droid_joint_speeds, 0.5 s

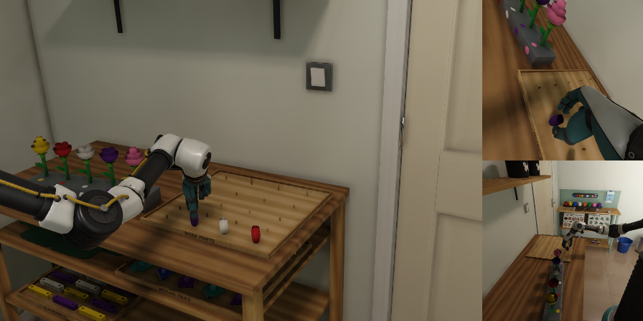R joints 26 46 73 59 -70 -30, 517 -526 57, 0 0 -100, 96 27 0, 33, tips 15 23 125, 24 70 126, 6 70 126, -10 40 66, -21 39 59. Torso joints 380. Base. Camera -713 -872 693, 92 15 -37, 15 -99 -5

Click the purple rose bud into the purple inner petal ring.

[0.00, 0.00, 0.00, 0.00, 0.00, 0.00, 0.82, 0.000, 0.018, 0.000, 0.000, -0.017, 0.000, 0.000, -0.016, 0.000, 0.000, 0.000, 0.000, 0.000, 0.000, 0.000, 0.000, 0.000, 0.000, 0.000]
